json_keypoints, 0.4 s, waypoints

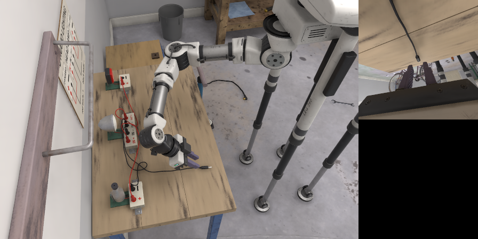R 583 241 54, -64 10 -76, -15 -99 -1, 26. Camera 717 757 992, -9 -61 -79, -98 18 -2
{"arm": {"points": [659.6, 229.4, 146.1, 586.5, 263.9, 54.6, 579.8, 218.7, 54.3]}}

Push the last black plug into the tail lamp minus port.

{"arm": {"points": [648.0, 232.2, 130.2, 574.3, 266.0, 38.8, 567.8, 220.8, 38.7]}}
